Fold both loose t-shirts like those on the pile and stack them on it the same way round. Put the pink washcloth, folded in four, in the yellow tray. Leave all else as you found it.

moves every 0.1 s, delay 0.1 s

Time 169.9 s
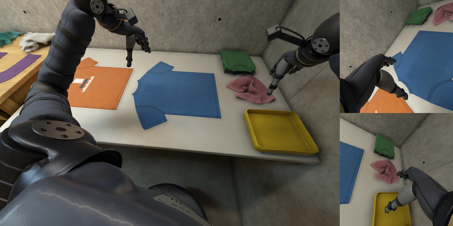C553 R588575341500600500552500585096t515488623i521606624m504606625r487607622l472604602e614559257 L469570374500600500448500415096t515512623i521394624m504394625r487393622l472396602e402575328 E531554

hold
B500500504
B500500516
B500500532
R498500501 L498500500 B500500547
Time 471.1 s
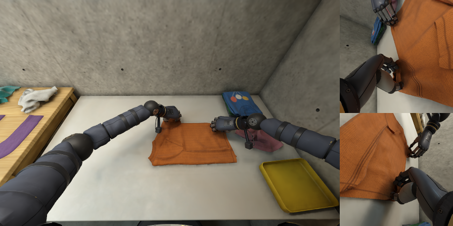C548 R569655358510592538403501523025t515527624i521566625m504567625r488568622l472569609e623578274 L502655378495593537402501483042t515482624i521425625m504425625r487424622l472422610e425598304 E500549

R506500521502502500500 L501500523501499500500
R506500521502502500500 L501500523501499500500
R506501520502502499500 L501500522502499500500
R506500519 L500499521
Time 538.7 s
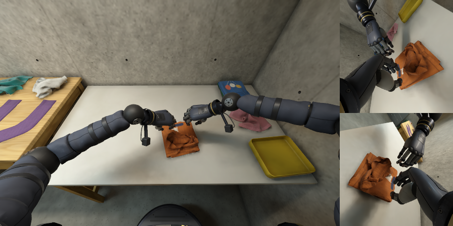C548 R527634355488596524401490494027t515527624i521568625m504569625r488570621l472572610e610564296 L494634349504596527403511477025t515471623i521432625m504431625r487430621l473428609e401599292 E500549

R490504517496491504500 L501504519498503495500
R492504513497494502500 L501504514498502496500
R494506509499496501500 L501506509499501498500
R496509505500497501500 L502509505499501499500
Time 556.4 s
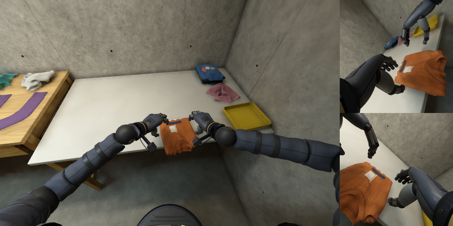C548 R530637351486593535467463587059t515510624i521584625m504584625r488584621l473586609e617583281 L489637347524593529442538428060t515491624i521416626m504416626r487415622l472413610e401617267 E500549

B445501482
B453501483
B464501487
B478500493
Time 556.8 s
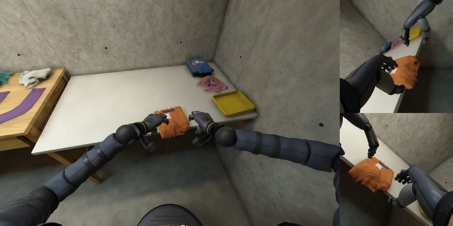C548 R530636352486593535467462586059t515510624i521584625m504584625r488584621l473586609e617583282 L489636348524593530442538428060t515491624i521416626m504416626r487415622l472413609e401617268 E500549

hold
hold
hold
hold
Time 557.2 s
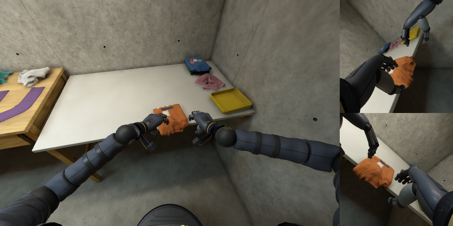C548 R530637351487593535467463587059t515510624i521584625m504584625r488584621l473586609e617583280 L489637347524593529442537428060t515491624i521416626m504416626r487415622l472413609e401617266 E500549

hold
hold
R500500500
hold
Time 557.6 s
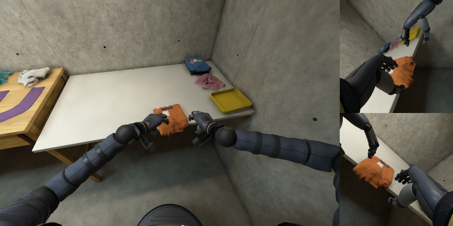C548 R530637351486593535467463586059t515510624i521584625m504584625r488584621l473586609e617583281 L489636347524593529442538428060t515491624i521416626m504416626r487415622l472413610e401617267 E500549

hold
hold
hold
R500499500
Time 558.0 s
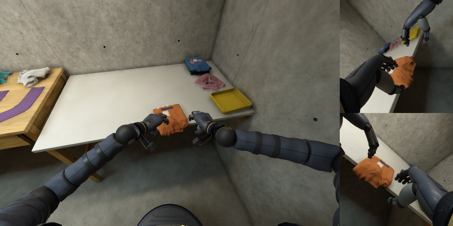C548 R530637351486593535467463586059t515510624i521584625m504584625r488584621l473586609e617583281 L489636347524593529442538428060t515491624i521416626m504416626r487415622l472413610e401617267 E500549

Re501502501 Le500503502
Re501504501 L500499500e499506503
Re502505501 Le499508504
Re502505501 Le499509505
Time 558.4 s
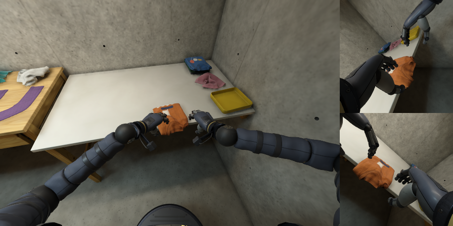C548 R530634351486593535467463586059t515510624i521584625m504584625r488584621l473586609e617581281 L489634347524593529442538428060t515491624i521416626m504416626r487415622l472413610e401616268 E500549

Re502506502 Le499511506
Re502507502 Le499512506
R500499500e503508502 Le500513507
Re503509502 Le500514508
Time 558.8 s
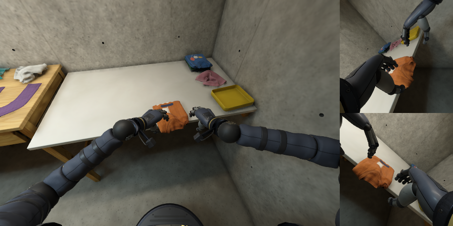C548 R530627351486593535467463587059t515510624i521584625m504584625r488584621l473586609e618578281 L489627347524593529442538428060t515491624i521416626m504416626r487415622l472413609e401615271 E500549

Re503510502 L500499500e500515509
Re502511502 Le500515510
Re502511502 Le500515511
Re502510502 Le500515511
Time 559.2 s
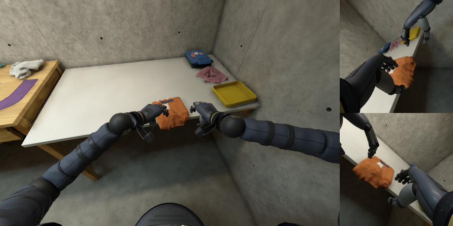C548 R530618351487593535467463586059t515510624i521584625m504584625r488584621l473586609e619574282 L489618347524593529442538428060t515491624i521416626m504416626r487415622l472413610e401613275 E500549

Re502510502 Le501515511
Re502511502 Le501515511
Re501511502 Le501515511
Re501511502 Le502514512
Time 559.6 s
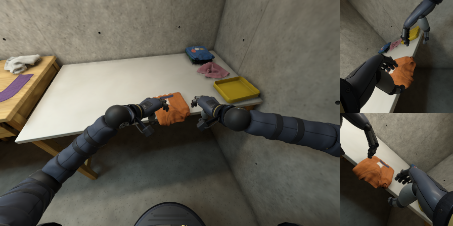C548 R530609351486593535467463587059t515510624i521584625m504584625r488584621l473586609e620569283 L489609347524593529442538428060t515491624i521416626m504416626r487415622l472413609e401610280 E500549

Re501511502 Le502514512
Re501511502 Le502513512
Re501510502 L500500500e502512511
R500500500e501508502 Le502510510
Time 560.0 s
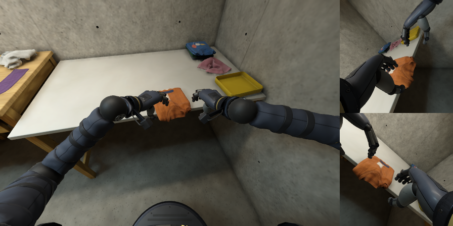C548 R530600351487593535466463586059t515510624i521584625m504584625r488584621l473586609e621565284 L489600347524593529442538428060t515491624i521416626m504416626r487415622l472413610e402607285 E500549

Re500507501 Le502509508
Re500506501 L500500500e502507507
R500501500e500505501 Le501506505
Re499505501
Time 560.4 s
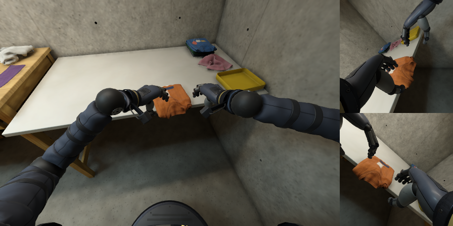C548 R530595351486593535467463586059t515510624i521584625m504584625r488584621l473586609e621562284 L489595347524593529442538428060t515491624i521416626m504416626r487415622l472413610e403605288 E500549

L500501500
hold
hold
hold
R498507499504502501500t500495500i500505500m500505500r500505500l500502500 L499507499503498498500t500506500i500494500m500494500r500494500l500495499
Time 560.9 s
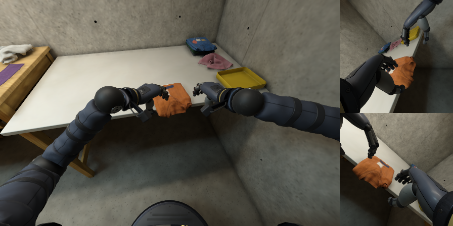C548 R530594351487593535467463586059t515510624i521584625m504584625r488584621l473586609e621562284 L489594347524593529442538428060t515491624i521416626m504416626r487415622l472413610e403604288 E500549

R496513498508503503500t500487500i500513500m500513500r500512500l500509498 L497513497507496495500t500512500i500487500m500487500r500488500l500490496
R495516497509503504500r500512500 L497516496508495494500r500489500l500491497
R495515497510504504500t500492500 L497515496508495494500
R496516498510504503500l500503499 L497516497508495494500
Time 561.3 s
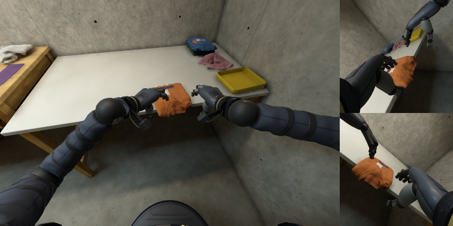C548 R529599351485588545472452583083t515498624i521596626m504596626r488596621l473595607e620570283 L488599347528588539449548429083t515502624i521404626m504404626r487404622l472403606e401612277 E500549

R496516498509504503500 L497516497509495494500
R495516498509504503500 L497516497509495495500
R495516498510503503500 L498516496509495495500
R495516498510503502500 L498516496509495495500
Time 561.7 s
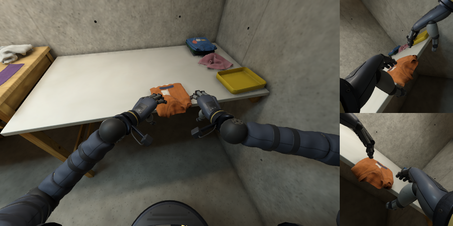C548 R526605351484580558479440577085t515497624i521597625m504597625r488597621l473596606e618580281 L487605346532579552458561432085t515503624i521403626m504403626r487403622l472403606e402620262 E500549

R496515498510504502500e492521498 L498516497509495495500
R495515498510504502500e491521498 L497516497509495495500
R495515498509504502500e491520497 L498515497508495496500
R497509499506502502500 L499509498505497498500
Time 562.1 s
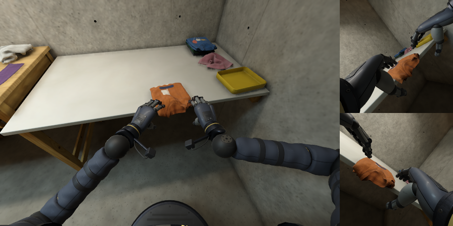C548 R524611350485570570485428568085t515497624i521597625m504597625r488597621l473596606e614589280 L486611345533569564468572439085t515503624i521403626m504403626r487403622l472403606e408626247 E500549

hold
R500500500
hold
L500500500
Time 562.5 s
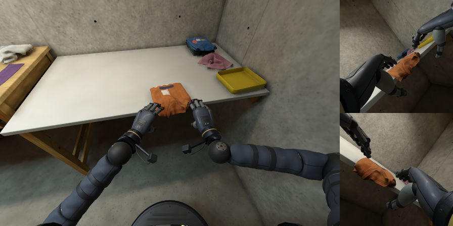C548 R524613350485567573487426566085t515497624i521597625m504597625r488597621l473596606e613590279 L486613345533567567470574440085t515503624i521403626m504403626r487403622l472403606e409627245 E500549

R500500500
R500500501
L500500501
hold
hold
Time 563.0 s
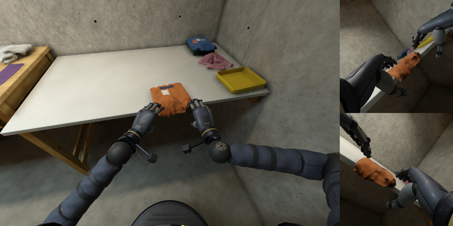C548 R524613350485567573487426566085t515497624i521597625m504597625r488597621l473596606e613590280 L486613345533567567470574440085t515503624i521403626m504403626r487403622l472403606e409627245 E500549

hold
R494500514497500499500 L503504507502499499500
R489499527495500498500 L506508514505499498500
R488498531494500498500 L506510516505499497500
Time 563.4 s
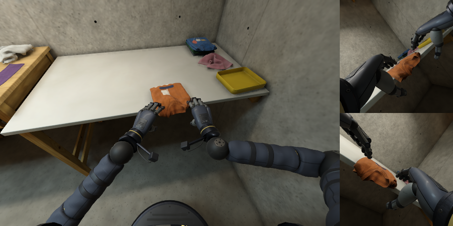C548 R522613356486570570486428568085t515497624i521597625m504597625r488597621l473596606e610590284 L487614348533564569472577443085t515503624i521403626m504403626r487403622l472403606e412628245 E500549

R490498528494500499500e487493520 L506509515505498497500
R491498523495500499500e488492518 L506507512504498498500
R492499520496500499500e489494515 L505505510503499499500
R494499517497500500500 L503503508503499499500
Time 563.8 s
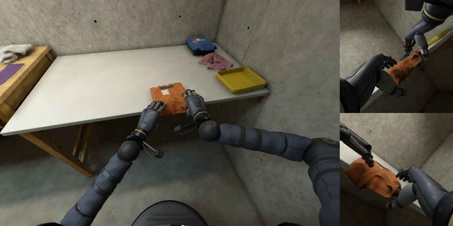C548 R518613367487575564485434574085t515497624i521597625m504597625r488597621l473596606e605587291 L490617354534559573475581446085t515503624i521403626m504403626r487403622l472403606e420631244 E500549

R496500513498500500500 L501502505
R498503509 L501502501
R498508507
R498514506 L500500500
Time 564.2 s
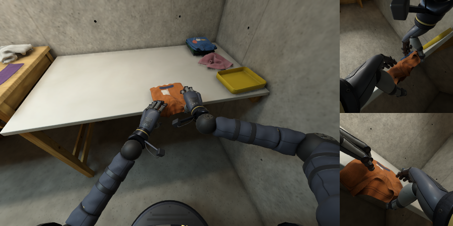C548 R516614371487577563485436575085t515497624i521597625m504597625r488597621l473596606e603587293 L490618355534557575476582448085t515503624i521403626m504403626r487403622l472403606e422631244 E500549

R499516505
R500515503
R500511502
R500506499
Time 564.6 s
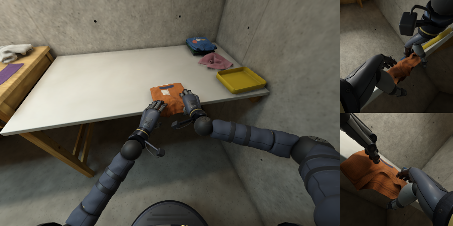C548 R516620373487576563485436575085t515497624i521597625m504597625r488597621l473596606e601590293 L490618355534558575476582448085t515503624i521403626m504403626r487403622l472403606e422631244 E500549

R500502496
R501500494e503498499
R502500492m500499500e504497499
R502500491i501499500
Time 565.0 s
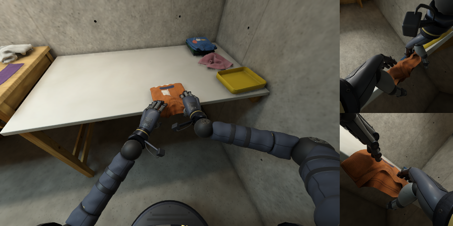C548 R517620371487576563485435575086t515497624i521597625m504598625r488598621l473596606e602590292 L490618355534558575476582448085t515503624i521403626m504403626r487403622l472403606e422631244 E500549

R502500491
R502500492
R502500495
R501499498501500500500
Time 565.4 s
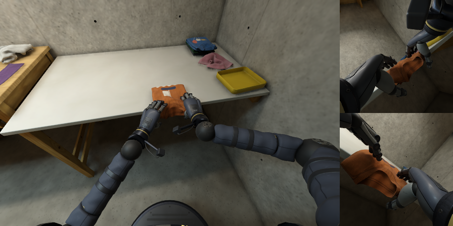C548 R517620367487576563485436575086t515497624i521597625m504597625r488598621l473596606e603590291 L490618355534558575476582448085t515503624i521403626m504403626r487403622l472403606e422631244 E500549

R501497500503500501500
R501495500506500501500m500499500
R502493501508500501500
R502491502509500502500
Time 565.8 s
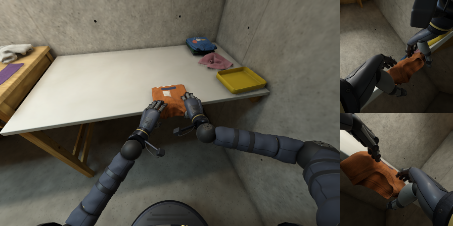C548 R518618368486571569485430570085t515497624i522597625m504597625r488598621l473596606e604592289 L490618355534558575476582448085t515503624i521403626m504403626r487403622l472403606e422631244 E500549

R502491503509500502500
R501494502506500501500
hold
hold
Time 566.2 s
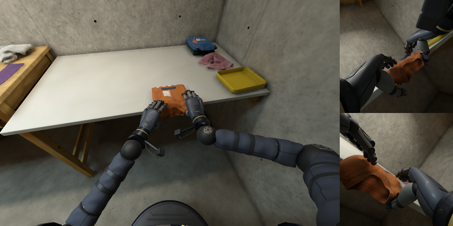C548 R518615369485565575487424563085t515497624i522597625m504597625r488598621l473596606e604593288 L490618355534558575476582448085t515503624i521403626m504403626r487403622l472403606e422631244 E500549

hold
R500500500501500501500 Lt500501500i500499500m500499500r500499500l500499500
R500502500503500501500t500495500i499503501m500506500r500505500l499505497 L501501502t500506500i500495500m500494500r500494500l500496498
R501504501504500501500 L502501505l500496498
R501505501504500501500i500504500 L503501506i500497500
